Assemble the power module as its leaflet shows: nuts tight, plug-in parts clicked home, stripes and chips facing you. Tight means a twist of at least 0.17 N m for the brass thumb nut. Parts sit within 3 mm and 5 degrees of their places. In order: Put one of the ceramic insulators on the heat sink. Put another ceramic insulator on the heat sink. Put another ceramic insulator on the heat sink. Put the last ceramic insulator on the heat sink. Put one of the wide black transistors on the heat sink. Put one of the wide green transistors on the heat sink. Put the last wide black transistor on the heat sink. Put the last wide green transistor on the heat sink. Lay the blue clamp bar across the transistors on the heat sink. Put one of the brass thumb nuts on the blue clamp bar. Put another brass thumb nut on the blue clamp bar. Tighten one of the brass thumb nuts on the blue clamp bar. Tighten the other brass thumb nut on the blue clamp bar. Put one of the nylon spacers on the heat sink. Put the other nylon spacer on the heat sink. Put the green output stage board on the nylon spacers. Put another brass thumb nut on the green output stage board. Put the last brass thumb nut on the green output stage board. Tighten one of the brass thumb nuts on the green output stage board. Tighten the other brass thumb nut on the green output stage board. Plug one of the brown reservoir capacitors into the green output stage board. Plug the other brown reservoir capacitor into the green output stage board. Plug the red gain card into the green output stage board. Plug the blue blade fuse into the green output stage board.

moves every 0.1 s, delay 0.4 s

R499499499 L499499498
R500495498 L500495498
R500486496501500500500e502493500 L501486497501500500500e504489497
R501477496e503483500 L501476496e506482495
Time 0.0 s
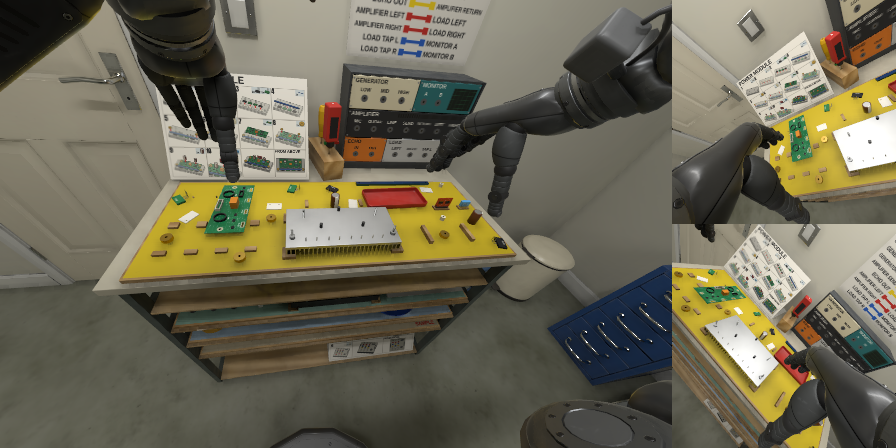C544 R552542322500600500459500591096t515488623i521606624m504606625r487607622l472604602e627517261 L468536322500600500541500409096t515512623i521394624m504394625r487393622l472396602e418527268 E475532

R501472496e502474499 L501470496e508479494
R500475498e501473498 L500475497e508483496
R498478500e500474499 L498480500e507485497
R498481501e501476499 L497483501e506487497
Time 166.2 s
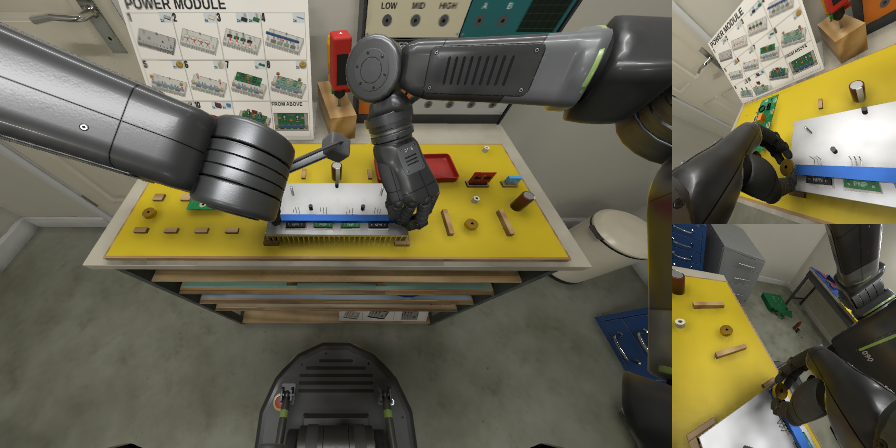C558 R532583310500600500549499413019t515529625i524563626m506564625r490540566l478539559e583523298 L472583310499600500549500413020t515471624i524436625m507436625r490460566l479461560e415499281 E500545

R500498499500543500500t501508498i500496499r500500497e530497480 L499499499501544499500t501487497i499505498m500507498r500500497l500500497e466522477
R500499499500540500500r500500497l500500498 L499499499501541499500i499506498l501500497
R500499499500538500500r500500497l501500498 L500498499500538499500t500489497r500500497
R500499499501537501500r500500497l501501498 L500498500500537499500r500500497l501499498e485529499
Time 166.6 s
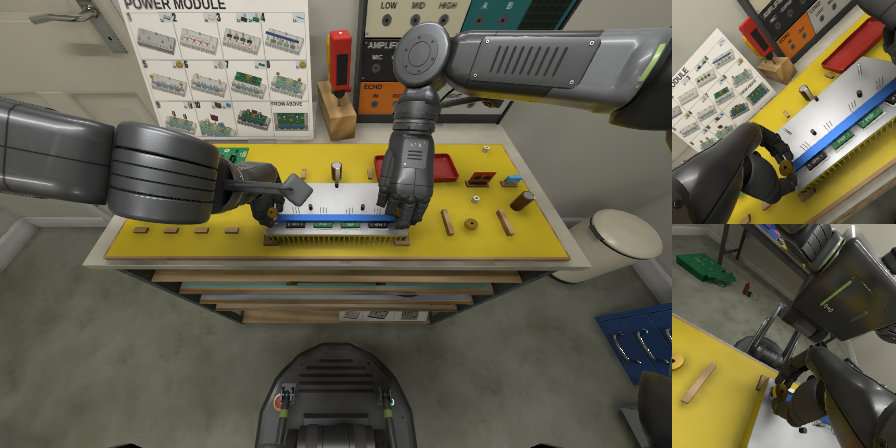C558 R532583310500600500479500402017t515530624i524562626m506564625r490540565l479539558e595523292 L472583310499600499481499402020t515471624i524438626m506435625r490460566l479461560e394508273 E500545

R500499499501536501500r500500497l500501498e526503477 L500499500500537500500l500500498e487538507
R500499499500538500500 L500499500501539500500t499489497r500500497l500500498e493543514
R500499499500542500500r500501498l500500498 L500499500501543500500t499493498i499503499m500504498r500500497l500500498e500546519
R500498499500544500500 L499499500500544500500t499492498m500505498l500499498e507542523
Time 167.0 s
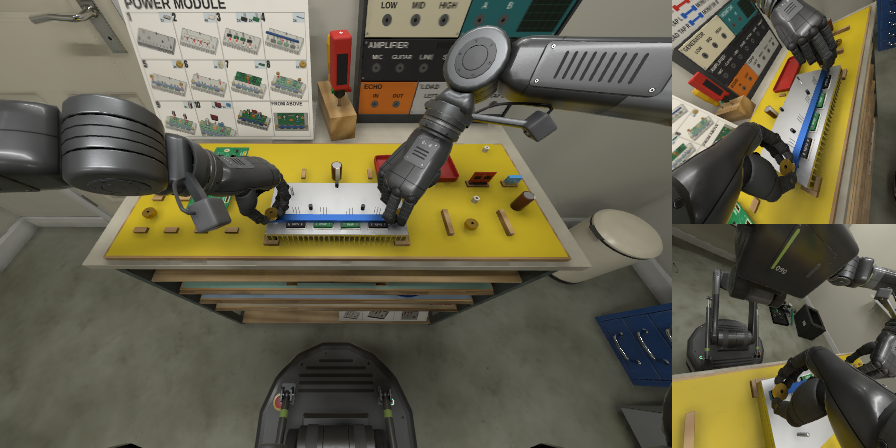C558 R532583310501600499428500431017t515530624i524561626m507563625r490540561l479540555e607523284 L472583310500600500428500430017t516469624i524438625m506436626r490460563l479461557e383516265 E500545

R500498499501542501500 L500499500500543500500t499490497i499504499r500499498l500499498
R500499499501540501500t502510498r499501499l500501499 L500499500500541500500t499489497i499505498m500506498l500499498
R500499499500538501500t502509498e493464480 L500499499500538500500
R500498499500533500500t502510497i499496498m499495498 L500499499500534500500t498489497r499499499l500499499
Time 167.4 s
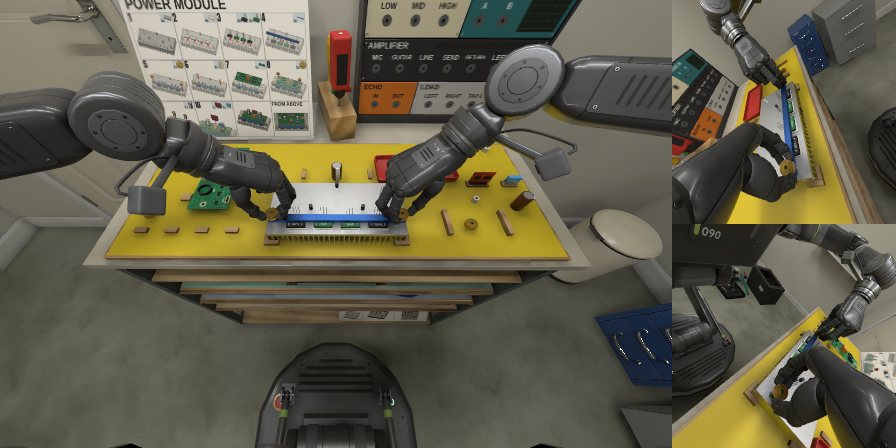C558 R532583310501600500402501481017t515530624i524561626m507563625r490540559l479541553e617521274 L472583310500600500402500480017t516469624i524438625m506437625r491460559l479460554e380533270 E500545

R500498499500529500500t502509498r500501499e478459487 L500499500500530501500
R500499498500527500500t501508498i499496499m500496499e481471493 L500499500501527501500t498491497i500504499r499499499
R500499498500528500500r500502499e489487499 L501498499501528501500t498493498i500503499m500505498r500498499
R499499499500531500500e496504509 L501499499500531501500t498492498
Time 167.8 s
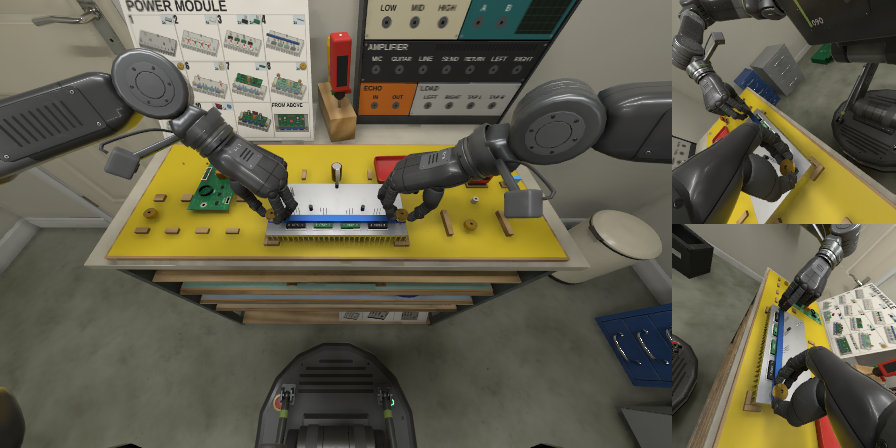C558 R532583310500600500405500532017t515530624i524561626m507564625r490541557l479541552e618511265 L471583311501600500405501531017t516469624i524438625m506436626r491459557l479459552e386542280 E500545

R499499499500535500500t502508498m499494498e500515517 L501499500500534501500t498493498e527494518
R500499499500537500500t503510497i499495498m499493497e496519525 L501498500500536500500t498491497
R500499500500544500500t503511497e485516534 L501499499501543500500t498490497i499504499m499506498e532494519
R500499500500552500500t503511497i499494498 L501499499501552501500t498489497e538482518
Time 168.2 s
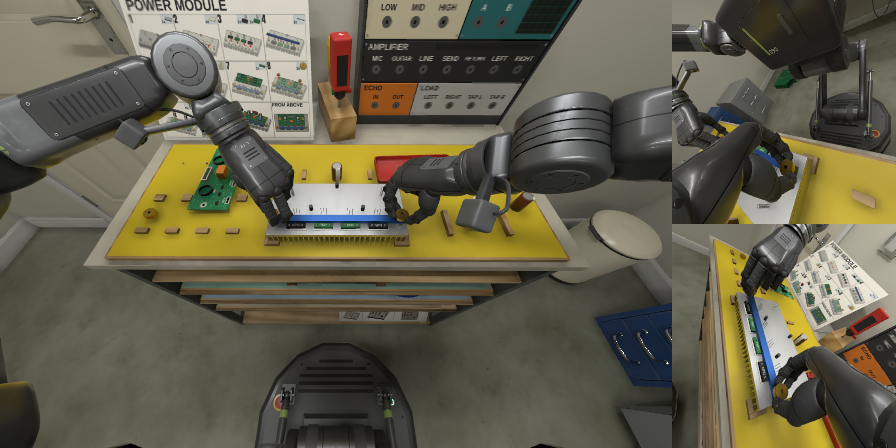C558 R532583310500600500430500572017t514531624i524562626m506564625r490542556l478541551e611499261 L472583310501600500431500572017t516469624i524438625m506436626r490458556l478458551e394543288 E500545

R499499499500557500500 L501499499501556501500e541461513
R499498499500557499500 L501498499501556501500e540450506
R500498499500539499500e460494520 L501498499500539501500e528462502
R500498499500517499500 L501498499500517501500
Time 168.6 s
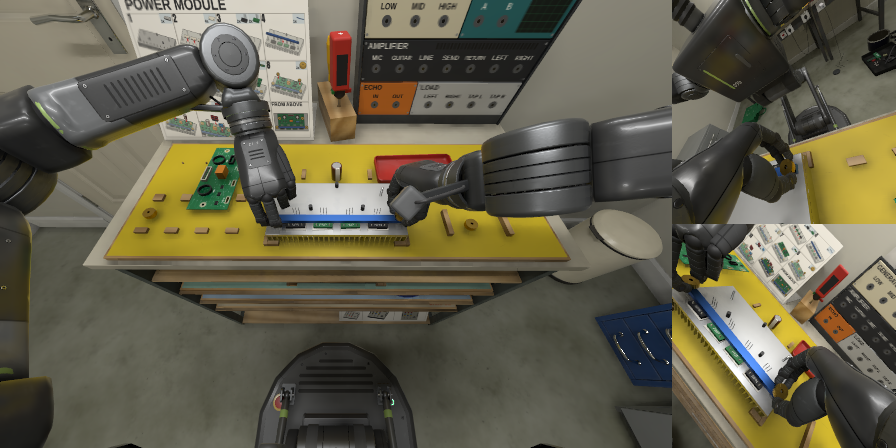C558 R531583310500600500478500598017t515531624i524561625m506564625r490543556l478541551e609504270 L471583310501600500478500598017t516469624i524438625m506436625r490457556l478458551e405541295 E500545

hold
Rt502509498i499496499m500495498
Rt502508498
hold
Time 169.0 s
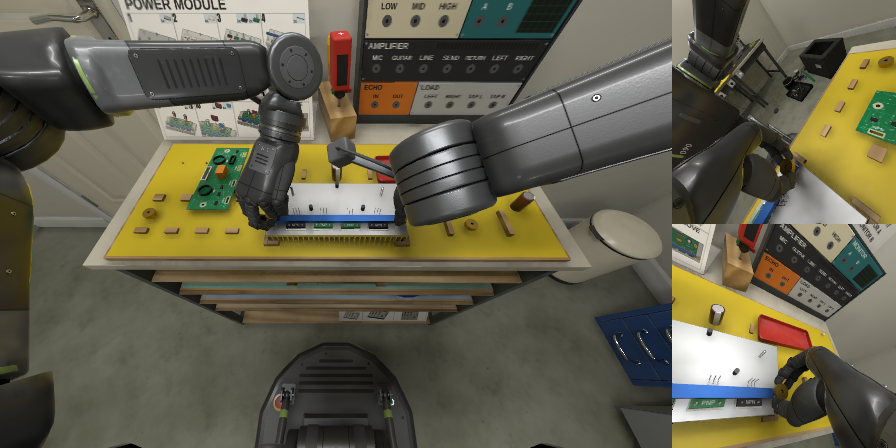C558 R531583310500600500545500589016t515531624i524561625m506563625r490543556l478541551e589498281 L472583310501600500545500589017t516469624i524438625m506437625r490457556l478458551e420525298 E500545

Ri499496499
R500498498
hold
Lt497490497m501507497
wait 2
Lt497491497
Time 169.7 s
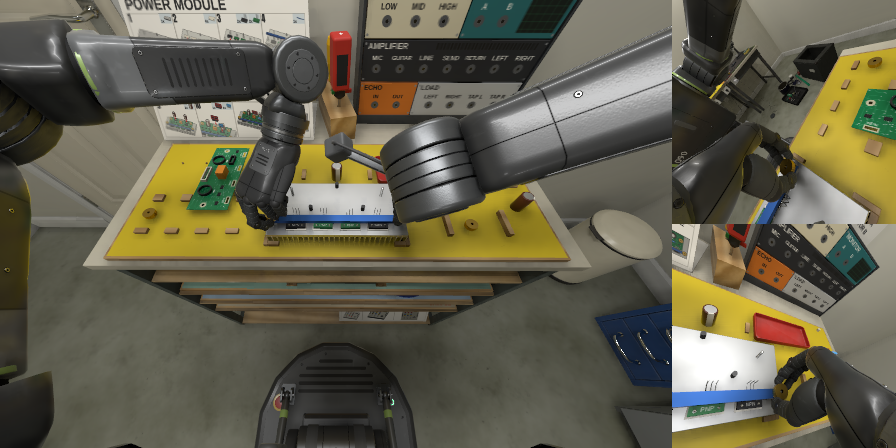C558 R531583310500600500551500586017t515531624i524561626m506564625r490543556l478541551e588498281 L472583310501600499551501586017t516468624i524438625m505436626r490457556l478458551e421524298 E500545

Rt501504499i499498499m500498499 Lt498496499i500502500m500503499
R500498499500499500500t500499500i500501500m500501500 L500499499501498500500t501500500i500499500m499500500
R500498499500498500500 L500499499501497500500t500501500m500499500
R500498499500494500500t500498500i500501500m500501500 L500499499501493501500t500501500i500498500m500498500
R500499499500475500500t500498500i500502500m500502500 L500499499500475501500t499502500i500498500m500498500e490499496
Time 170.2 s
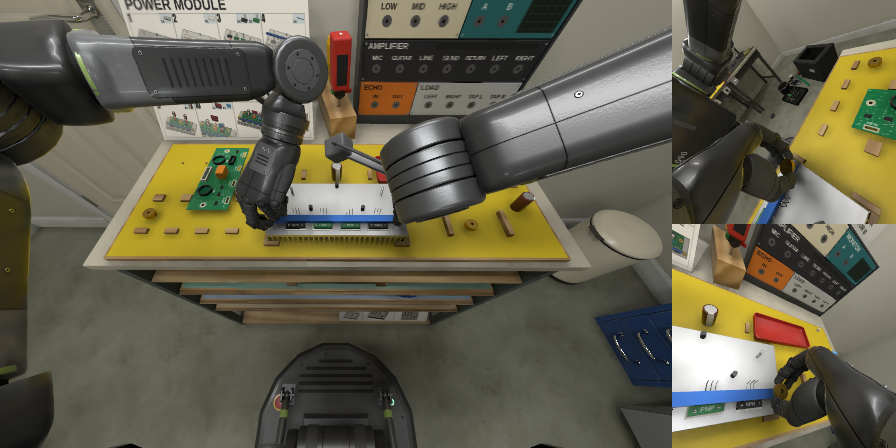C558 R531583310500600500551500586017t515531624i524562626m506564625r490543556l478541551e588498281 L472583310501600499551501586017t516469624i524438625m507436626r490457556l478458551e421524298 E500545

R501499499500455500500t500496500i500503500m500503500e549517481 L499499499500455500500t500503500i500497500m500497500
R502499498500446501500i500505500m500503500r500499501l500499501 L499499499500446500500t500504500i500496500m500497500
R501499498500446501500r500500503l500499504e556529471 L499498499500446500500i500497500e464501483
R500499499501451500500r500498506l500499503 L499499498500451500500r500502504l501502502
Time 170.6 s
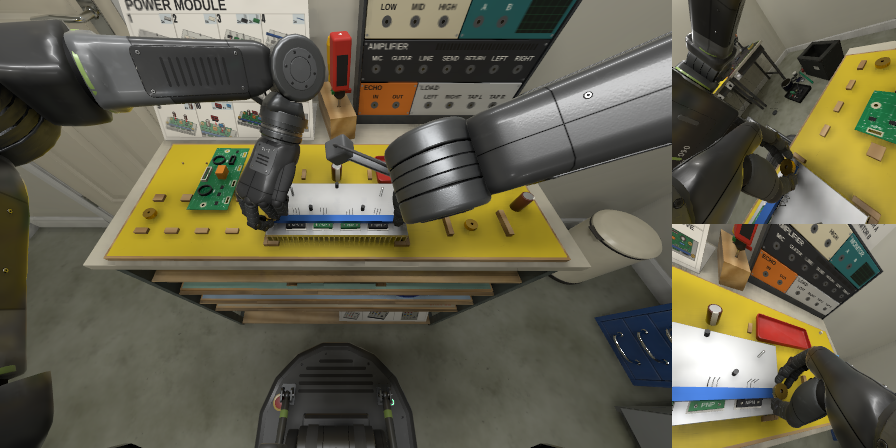C558 R531583310500600500544500590021t515529624i524563626m506566625r490543556l478541551e589499281 L472583311500600500544500590021t516471624i524436625m506434626r490457556l478458551e420524298 E500545

R500498500501457500500r500499503l501498504 L499499499501457499500i499500500r500501503l500502505e469498481
R500499499500460501500i499500500r500497504l501498503 L499499499501461499500r500502507l500501504
R500499500500462501500r500499505l501499503e513513491 L499499499500463499500t499500500r500500504l500501503e473497479
R500499500500464501500e513526499 L499499498500464500500r500500504l500500502
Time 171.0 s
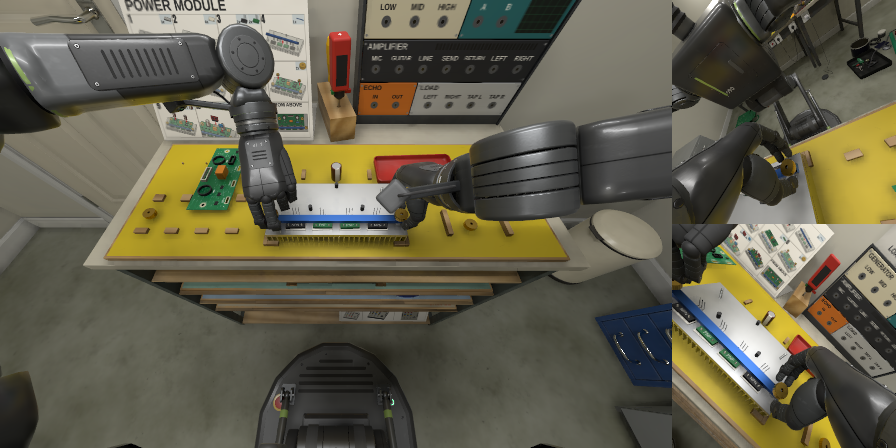C558 R531583310500600499471501596028t515525624i524568626m506569625r490543558l478540554e610508272 L471583311500600500471500596028t516474624i524432625m506431626r490457556l478458551e408524293 E500545

R501499499500464501500r500500502l500500502 L499499498500464500500r500500502e479494478
R502501499500462500500r500500501 L499500499500463500500r500500502l501500502
R500497500501460500500l500500501 L500497500501461499500r500500502l501500502e480489473
R500499499500459500500 L500499498501459499500r500500502
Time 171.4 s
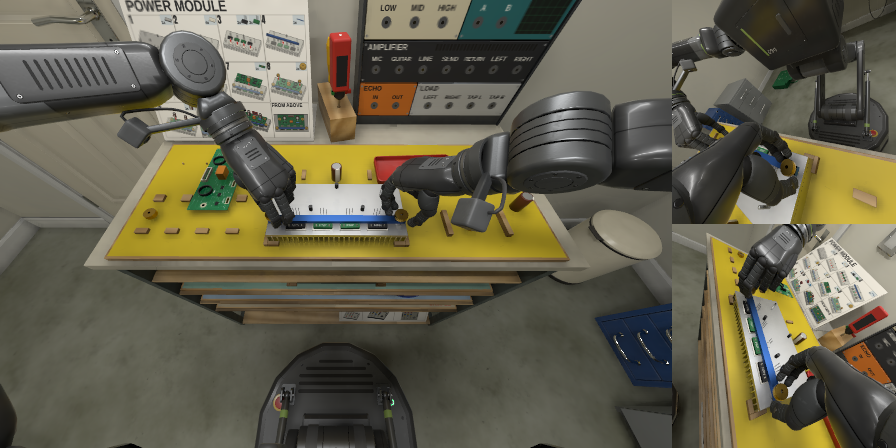C558 R531583310500600500424500565028t515525624i523568626m506569625r490540565l479539558e620516265 L472584311500600500424500565029t515475624i524432625m506431626r490459563l478461556e396524285 E500545

R500499499500459500500 L500499498500459500500r500501501l500500502e492477475
R500499499500458500500 L500499499500459500500
R500499500500459501500 L501498499500460500500e514454478
R500499500500466501500 L501498498500466499500
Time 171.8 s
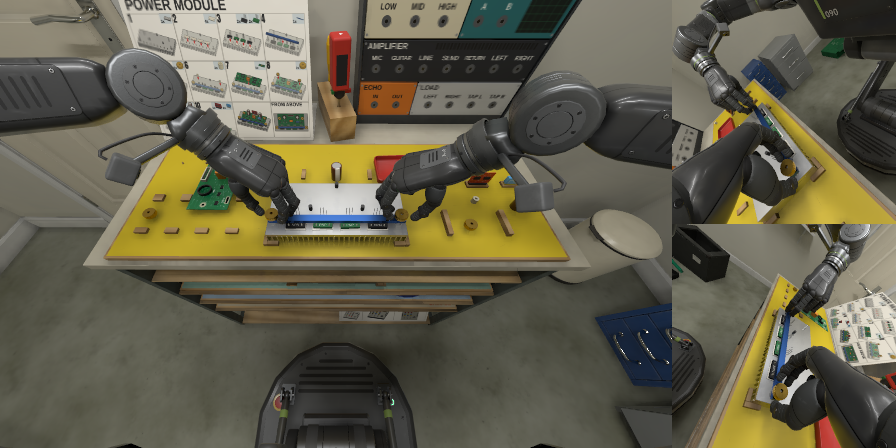C558 R532583310500600500401500515028t515525624i523568626m506569625r490540566l479538559e622526268 L472583310500600500401500514029t515475624i524432625m506431626r490459565l479461558e387520274 E500545

R500499499500472500500 L501498498500473500500e522463488
R500499499501475500500 L500499499500476500500e515479494
R500500500501477499500 L500499499500476500500e509489498
R499499500500476499500 L500499499500475500500e504497502
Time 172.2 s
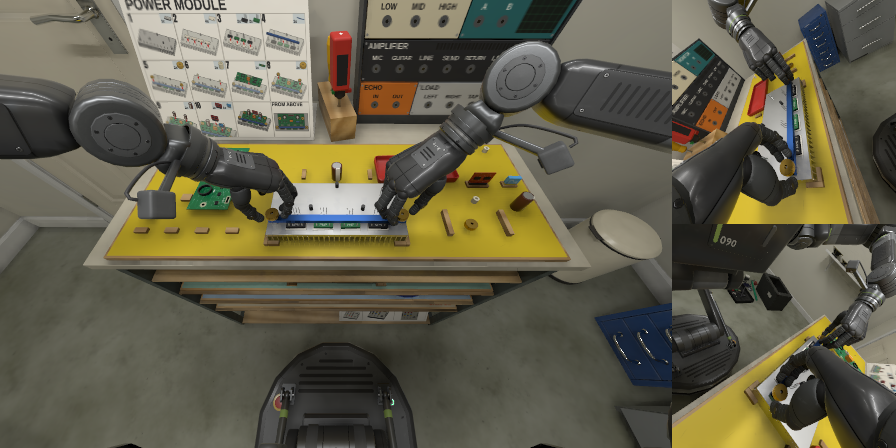C558 R532583310499600500409499458028t515525624i523568626m506569625r490540566l479539559e617531278 L472583310500600500409500458029t515475624i524432625m506431626r490460566l479461560e388507264 E500545

R499499500500471499500 L501499499500470500500e499509510
R500500500500467500500 L501499500501466500500e497517518
R500500500500464500500 L500498501501463500500e503519525
R500499499500457500500 L500498500500456500500e514519535
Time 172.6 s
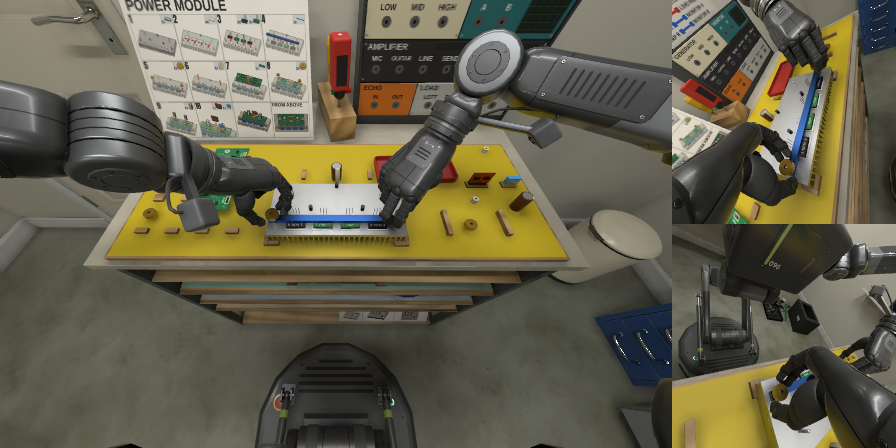C558 R532583310500600500430500428028t515525624i523568626m506569625r490540566l479539559e610533285 L472583310500600500430500429029t515475624i524432625m506431626r490460566l479461560e394496261 E500545

R499499499500448499500e463496519 L501499499500447500500e535505540
R499499499501444499500e460479514 L501500499500443500500
R500498499501445500500e461459505 L502499500500445501500
R501498498500463500500e474467500 L501498498500463501500
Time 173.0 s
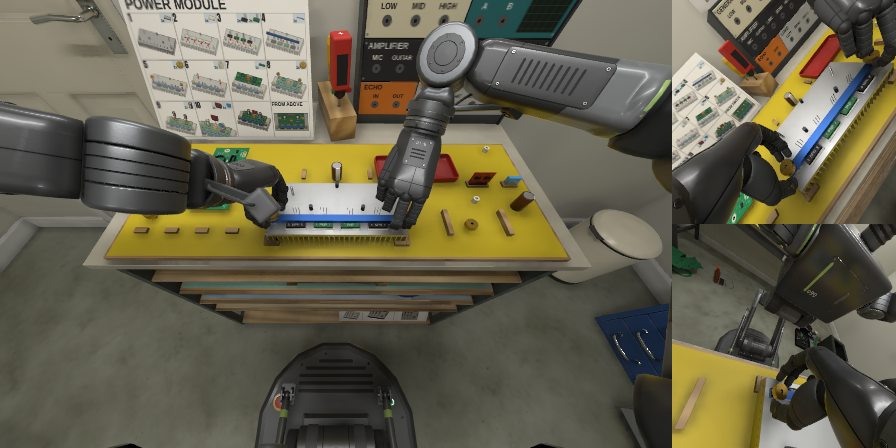C558 R532583310499600500473500404028t515525624i523568626m506569625r490540566l479539559e600533292 L472583310500600500473500404029t515475624i524432625m506431626r490460566l479461560e394501267 E500545

R500499499500485499500 L500499498500485501500
L500500499
hold
hold
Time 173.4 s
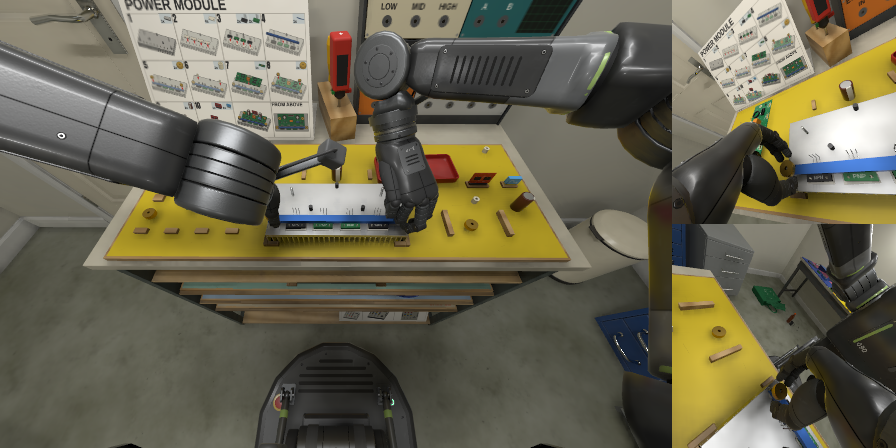C558 R532583310500600500548500412028t515525624i523568626m506569625r490540566l479539559e585525297 L472583310500600500548500412029t515475624i524432625m506431626r490460566l479461560e412500280 E500545

L500499499500500500500
R501498499500501500500t500505500i500494500m501495500 Lt500495500i500505500m500506500
R500498499500502500500 L500499499500501500500
R500499499500502500500i500493500m500495500 L500499499500502500500t500495500i500505500m500506499
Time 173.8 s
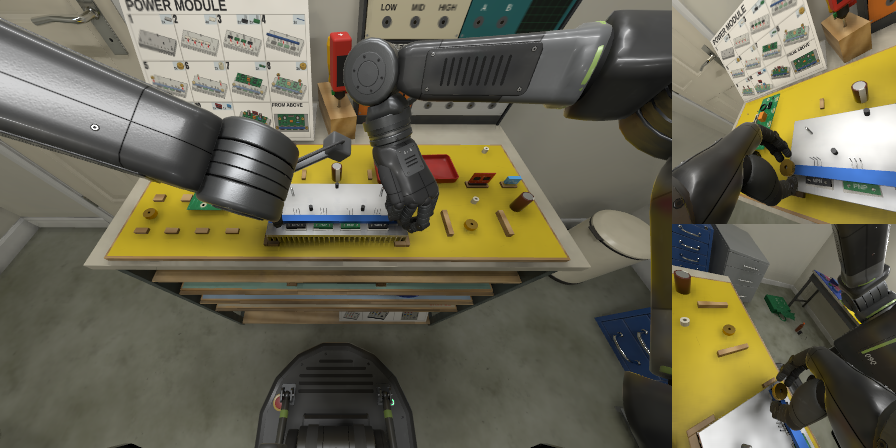C558 R532583310500600500553500415028t515525624i523568626m506569625r490540566l479539559e582522298 L472583310499600500553500415029t515475624i524432625m506431626r490460566l479461560e416499282 E500545

R500500499500502501500t500499500i500493500m500495500 L500499499500503500500t500495500i500506500m500506499
R500499499500513501500i500498499m500495500e505499498 L500499499500513500500t500498499i500502499m500502499
R500499499500534500500t500503500i500497499m500499500 L500499499500533500500t501494498i499503499m500504499r500500499l500500499
R500500499500550500500t501509498i499496498m500499498r500500499l500501499e525501490 L500499498500549499500t501490497i499505498m500505498r500500497l501500497e446520479
R500500499500556500500t501512497i499493498m499496497r500500497l501500497 L499499498500556499500t501489497m500506497
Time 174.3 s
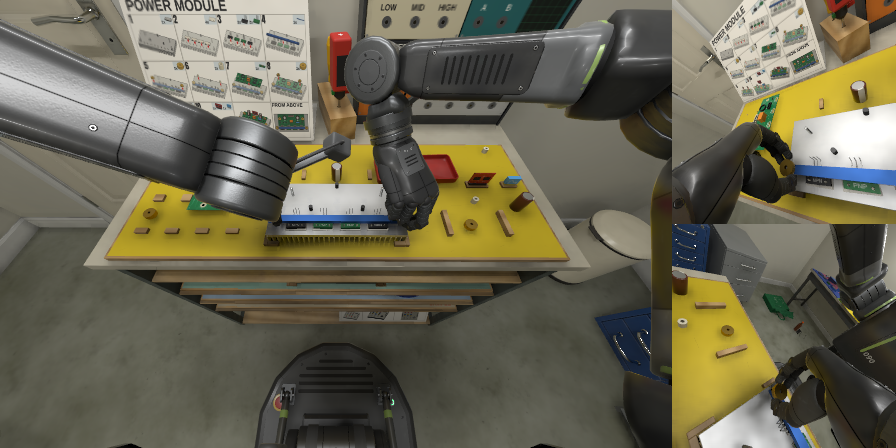C558 R532583310501600500552500414020t515529625i524563626m507564625r490540566l479539559e582522298 L472583310499600500552500415020t515471625i524436626m506436626r490460566l479461560e416499282 E500545

R500499499500554500500t501511497i499493498m499494497l501501497e535499482 L500499498500554500500r500500497l501500497e447528472
R500499499500546501500t501506498i499495498m500495498r500500497 L500499499501547500500t500490497r500500497l501500497
R501498499500542501500m500496499r500500497l501501498e533506482 L500499499501543500500
R501498499500539500500r500500497l500500498 L500499499500539500500r500500497l500500498
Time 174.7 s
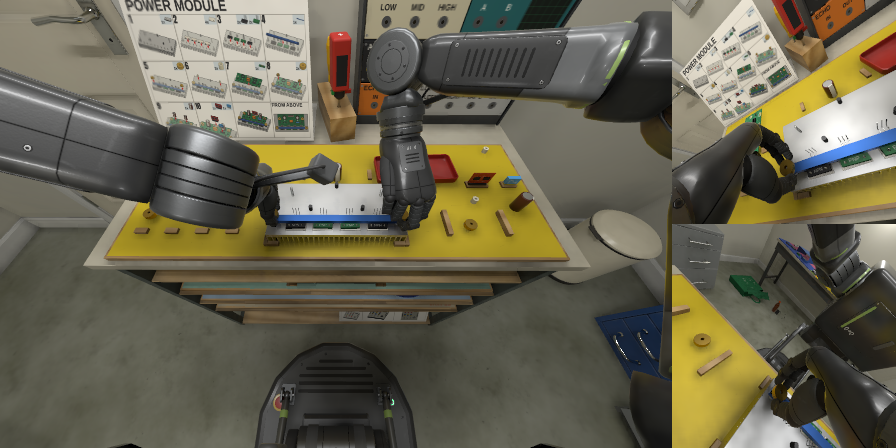C558 R532583310500600500512500401018t515529625i524561626m507564626r490540566l479539559e588522295 L472583310500600500513500401018t515470624i524437625m506437626r490460565l479461559e403503277 E500545

R501499499500538500500t501507498r500500497l500500498 L500499499500538500500r500500497l500500498e485521494
R501499499501536500500 L500498499500537499500e486532501
R500498499501537500500t501509498i499494499m500495498r500501497l500501498 L500499499500537499500m500505498r499499498l500499498e490541509
R500498499500540500500t502510498l500501498 L500499500500541500500e496546516
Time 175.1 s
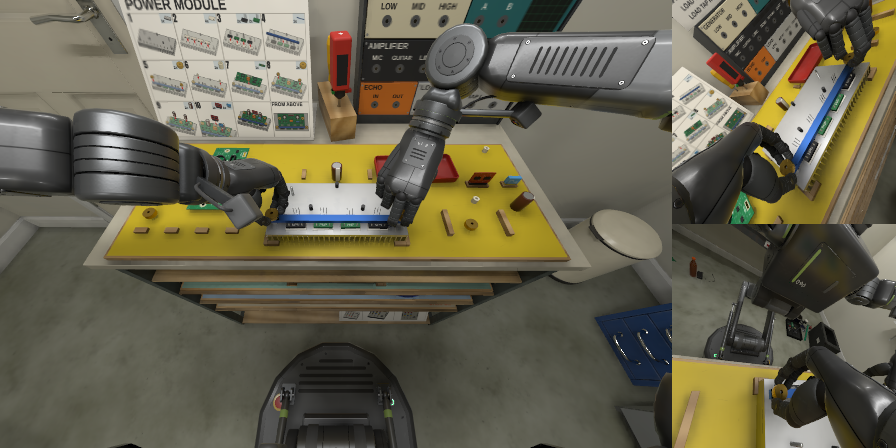C558 R532583310500600500445500416017t515529624i524560625m506563625r490540562l479540556e602523288 L472583310499600500445500416017t516469624i524437625m506437625r491460561l479461555e386513267 E500545

R501499499500543501500r500501498 L500499499501544500500e503545521
R501499499501543501500t502511497r500501498l500501499 L500499499501544500500t499490497r500499499l500499499e509536523
R501499498501542500500l500501499 L500499499500542500500
R500499498500541500500e494462477 L500499500500542500500
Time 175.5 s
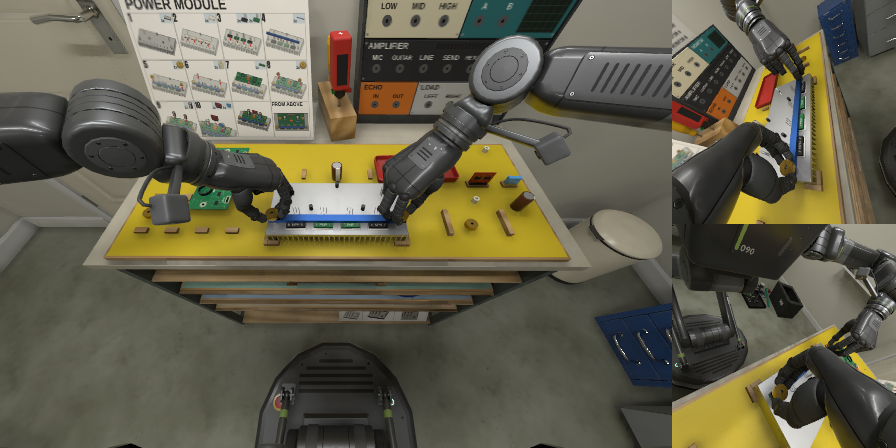C558 R532583310500600500413500451017t515530624i524561625m506563625r490540560l479540554e613522278 L472583310500600500413500451017t516469624i524437625m506437625r491460558l479460553e380526267 E500545

R500499498500535500500i498493497r499501499 L500499500500536500500r500498499
R500498499500529500500 L500499499500529500500
R500499499500525499500e480469491 L500499499501524500500
R500499499500524499500e486482496 L500499499501523500500
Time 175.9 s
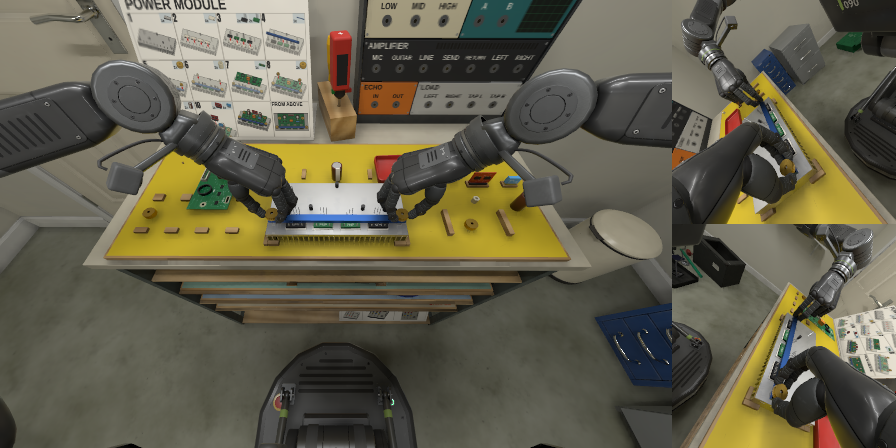C558 R532583310500600500402500518016t515531624i524561626m506563625r490541557l478541551e618514267 L472583310500600500401500517017t515469624i524437625m507437625r490459557l478459552e383540276 E500545

R500499498500524500500e492492500 L500498499500524501500
R500499498500527500500e498502506 L501498500500528501500
R500499499500532499500e502513514 L501499500500531501500e526494516
R500499499500535500500e500517521 L500499499500533500500
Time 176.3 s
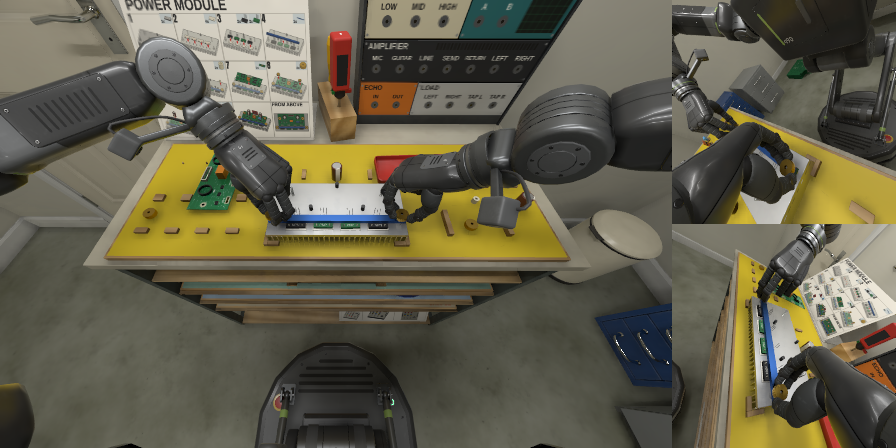C558 R532583310500600500419500559017t514530624i524560625m506563625r490542556l478542551e611498260 L472583310501600500419501559017t515469624i524437625m507437625r490457556l478459551e391542284 E500545

R500499499500540500500e492518530 L500498499501539500500e529495517
R500499499500549500500e475511539 L501499499501549500500e535488519
R500499499500556499500 L501499500501555501500e540468515
R500499499500558499500 L501498499500557501500e541452508
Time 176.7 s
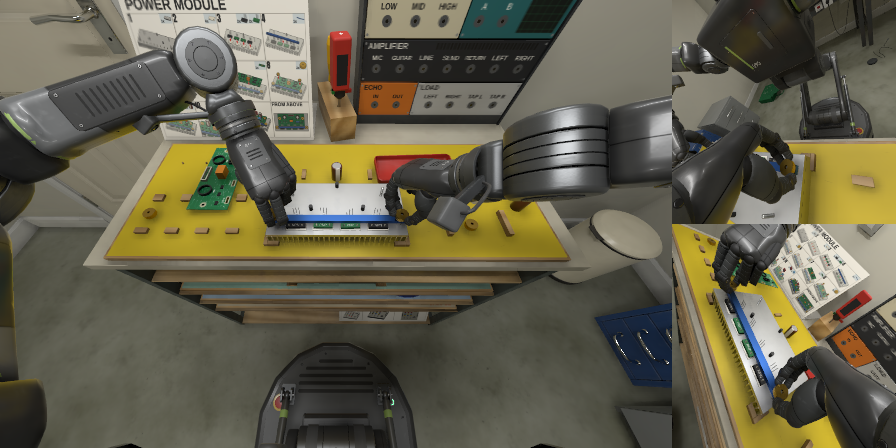C558 R531583310500600500448500585016t514531624i524560625m506564625r490542556l478542551e610498262 L472583310501600500449501586017t516469624i524437625m507437625r490457556l478459551e399542291 E500545

R500498498500546499500 L500498499500545501500e531456501
R500498498500523499500 L500498499500523500500
R500499498500507500500
hold
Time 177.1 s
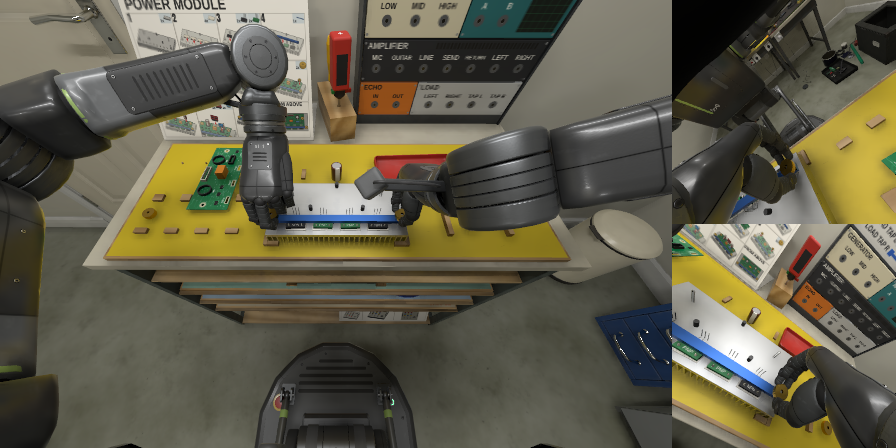C558 R531583310499600500512500599017t514530624i524561625m506563625r490542556l478542551e600501275 L472583310501600500513500599017t516469624i524437625m507437625r490457556l478459551e412535297 E500545

R500498498 Lt498491498i499506498m500505499
Rt502508498i499494498m500495498r500501500 Lt498493498i499505498m500504499
R500498498499499500500t501503499i500498499m500498499 L500499499500499500500t499497499i500502499m500502499
R500499498499498500500t500499500i500501500m500501500r500499500 L500499499500498500500t501500500i500499501m500500499
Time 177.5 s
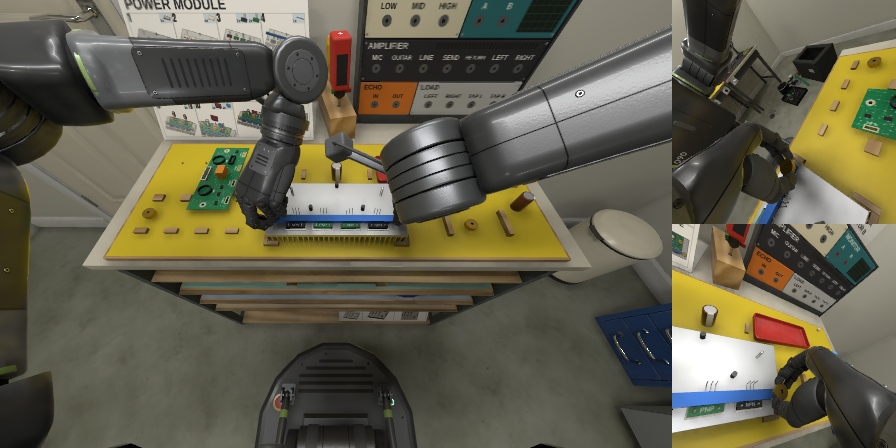C558 R531583310500600501552499586017t515531624i524561625m506564625r490542556l478542551e587497280 L472583310501600499552500586017t516469624i524437625m507437625r490457556l478459551e420524298 E500545

R500499499500497500500m500501500r500499500 L500499499500498500500t501501500i500498501m500499500
R500499499500495500500t500498500i499501500m500502500 L500499499501495500500t500502500i500498500m500498500
R500499499500477500500t500497500i500502500m500502500 L500499499501477500500t500502500i500498500m500497500e490499496
R500499499500457500500t500496500i500503500m500503500 L500499499500457500500t500503500i500497500m500497500e480499492
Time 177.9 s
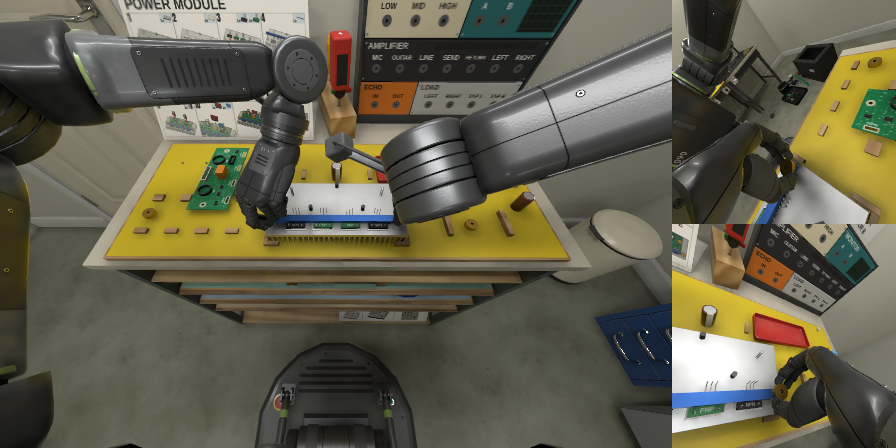C558 R531583310500600500551500586017t515530624i524561625m506564625r490543556l478542551e587497280 L472583310501600499551500586018t515470624i524437625m507437625r490457556l478459551e420524298 E500545

R501499498500447500500t500498500 L500499499500447500500
R501499498500446500500t500499500i500504500r500500503l501498502 L499499499500446500500i500498500m500498500r500501502l500501503e464501483
R501498499501450500500r500499504l501497503 L499498499500450499500r500502506
R500498499501456501500l500498505e535523477 L499498499500456499500t499501500r500501504l501503504e469497480
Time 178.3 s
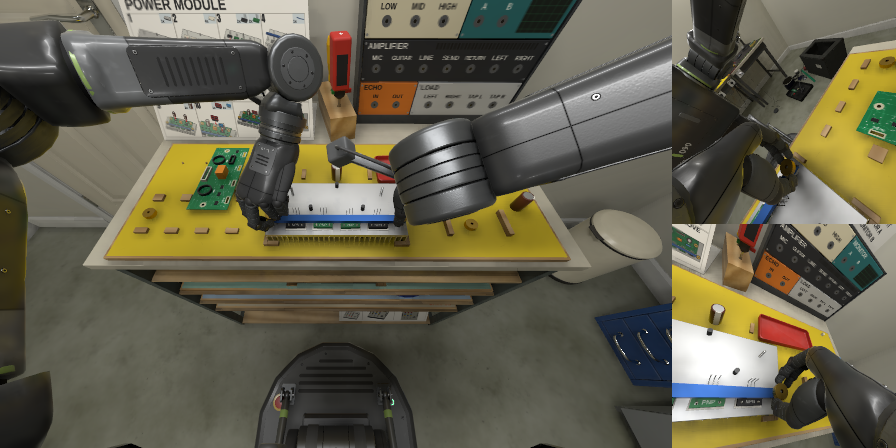C558 R531583310500600500538500592022t515528624i524564625m506566625r490542556l478542551e592499279 L472583310501600500538500593023t516472624i524435626m507435625r490457556l478459551e419524297 E500545

R500499499500460501500r500499505 L499499498500460499500l501501505
R500498500500462501500t500499501l500500503 L499499498500462499500r500502503
R500499501500463501500r500500504e516531499 L499499499500464499500r500502504e476495478
R500499501501464501500r500500502l501500502e514541506 L499499499500464500500l500500502
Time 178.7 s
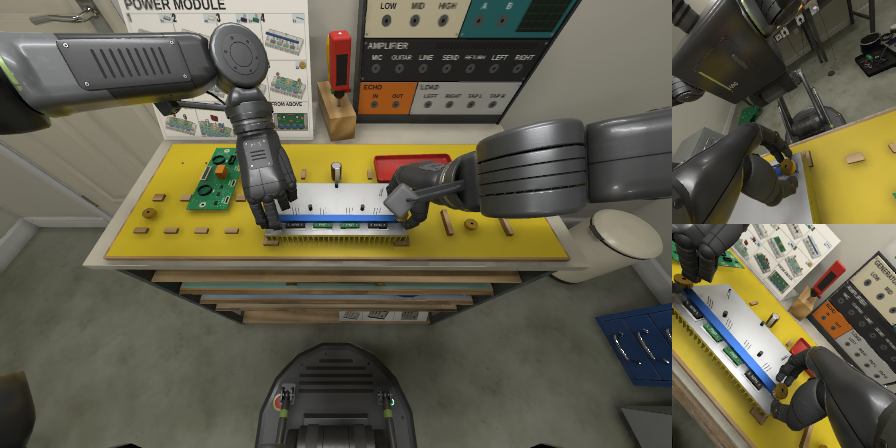C558 R531583310501600499473501596027t515526624i524567625m506568625r490542558l478540552e613509269 L471583310500600500473500596027t516474624i524432626m507432625r490458557l478459553e405524291 E500545

R501500500501462500500r500500502e509544512 L500499499500462500500r500500502
R501499499500458500500l501500502e501544518 L500498498500459500500
R500499499500456500500r500500501e493539523 L500498498500457499500r500499501
R500499499500456500500l500500501 L500498499501457499500r500499501
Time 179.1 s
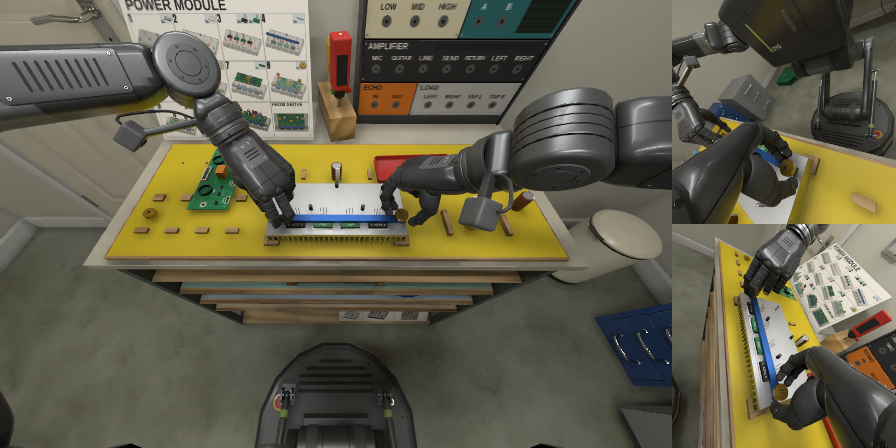C558 R532583310500600500425500566028t514525624i524568625m506568625r490540563l478539557e622519265 L472583310500600500424500565028t515475624i524432626m507431625r490460562l479461558e394523282 E500545

R500499499500457500500 L500499499501458500500
R500499500500460500500 L501499498500460500500e516454479
R500499500500466500500 L501498498500467499500
R500499500501473500500 L501498499500473500500i499499499e521466489
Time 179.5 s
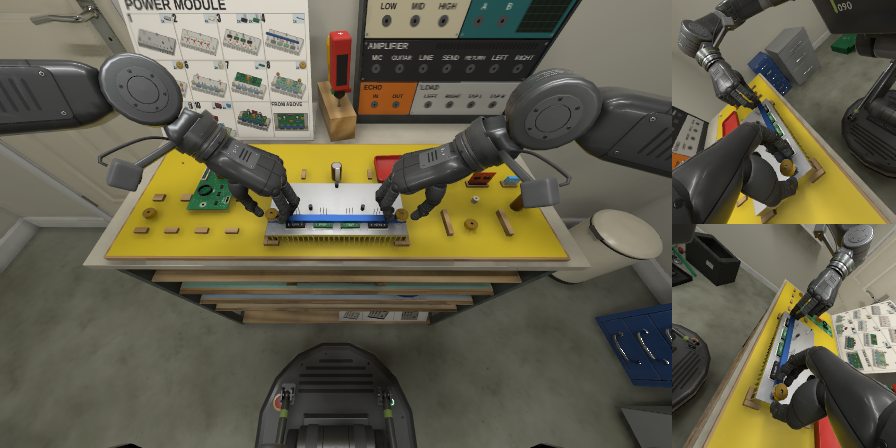C558 R532583310500600500400500507029t514525625i524568625m506568625r490540566l479539559e623537272 L471583310500600500400500505028t515475624i524432626m507431625r490460565l479461559e386517271 E500545

R500499499501477500500 L501499499500477500500e513483495
R500499499500477500500 L500499499500477500500e508492499
R500499500500476499500 L500499499500475500500e503499503
R499499500500471499500e478498517 L501499500500470500500e498510512
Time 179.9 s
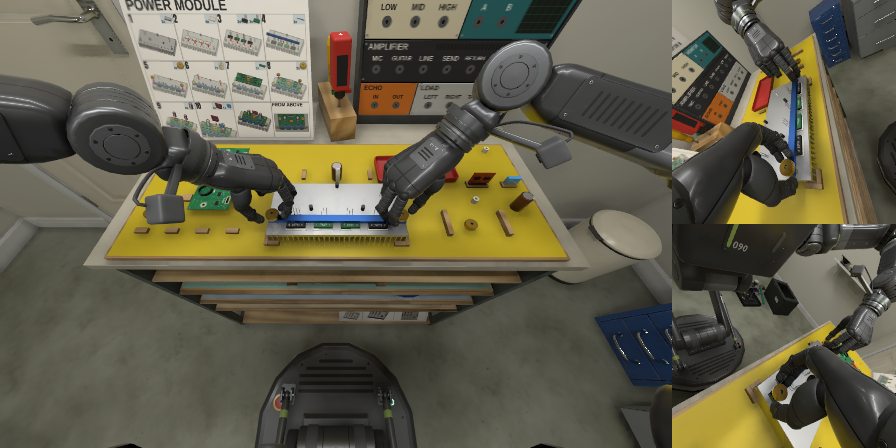C558 R532583310500600499413500451029t514525625i524568625m506568625r490540566l479539559e615541282 L472583310500600500413500451028t515475624i524432626m507431625r490460566l479461560e391500262 E500545

R499500499500466500500e474494518 L501499500500465500500e497518520
R499499500500463500500 L500498500501462500500e503519526
R500499500500456499500e467495519 L500499500501455500500e518514534
R500499499501448500500e463480517 L501499500500447500500
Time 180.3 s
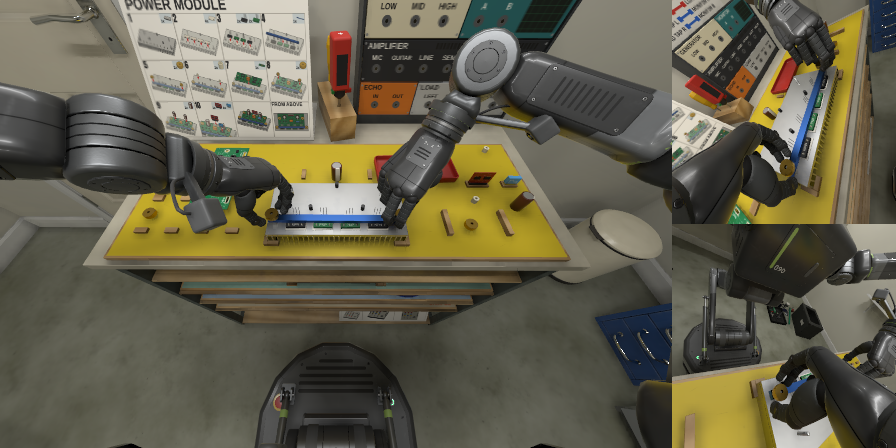C558 R532583310500600500434500425029t514525625i524568625m506568625r490540566l479539560e608541288 L472583310500600500434500425029t515475624i523431625m507431625r490460566l479461560e394496261 E500545

R499499499501443500500e462459510 L502499499500443500500
R500498499500446499500e463450503 L502498499500446501500
R501498499500466499500e475467500 L501499498500465501500
R500499499500488500500 Le513500507
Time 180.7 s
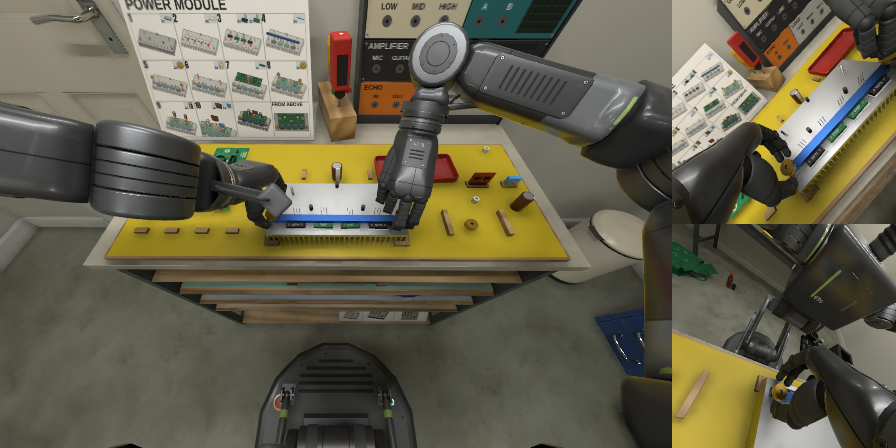C558 R532583310500600500484500401029t514525625i524568625m506568625r490540566l479539560e597539296 L472583310500600500484500401029t515475624i523431625m507431625r490460566l479461560e397503271 E500545

R499500499500498500500
hold
Rt501505500i500497500m500497500 L500498499t500498500i500501500m500503500
R501498499500501500500t501507500i500495500m500495500 Lt500496500i500503500m500505500
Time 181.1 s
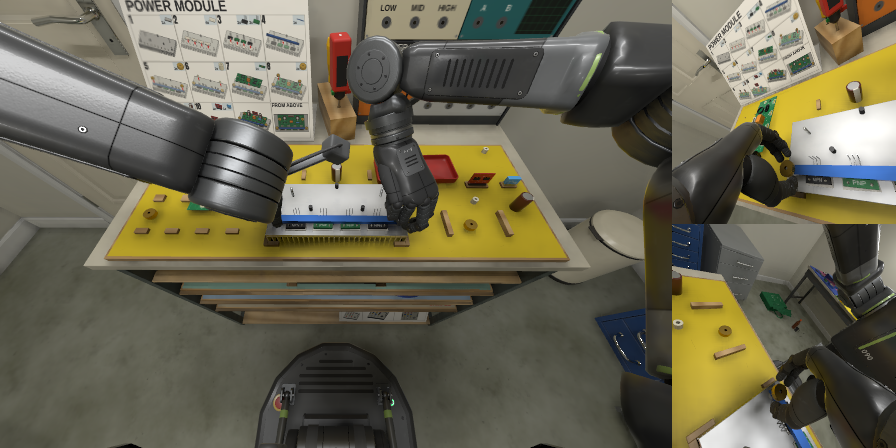C558 R532583311500600500551500414029t514525625i524568625m506568625r490540566l479539560e583524298 L472583311500600500551501414029t515475624i523431625m507431625r490460566l479461560e417497281 E500545

R501499499500502500500i499495500m500495500 L500499498500502500500m500505500
R500499499500503500500t500501500i499495500m500494500 Lt500496501i500503501m500505500
R500499499500506500500i500495500m500494500e502499499 L500499499500506500500t500497501i500503501m500501500
R501500499501525500500t500504499i500499500m500499500e511497495 L500499499500525500500t500501500i500504500
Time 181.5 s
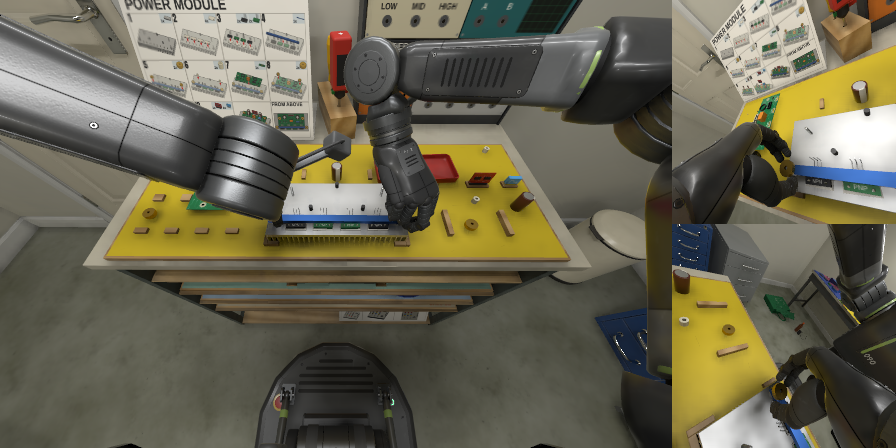C558 R532583310500600500553500415027t515526625i524568625m506568625r490540566l479539560e582523298 L472583310499600500553500415028t515475624i523431625m507432625r490460566l479461560e417497281 E500545

R501500499501545500500t501510498i500498499m500498498r500500499l500500499 L500499499500545499500i500506500
R500499499500555501500t502514496i499497498m499496497r500500497l501500497e532502487 L499499499500555499500t500498499i500502499m500501499e440524475
R500499499500555501500t502515496i499496499m499493497 L499500498500555500500t500492499i500503499m500504499
R500498498500549501500t501511497r500500497l501501497e532498482 L500499498501549500500t501488497i499503498m499505498r500500497l500500498
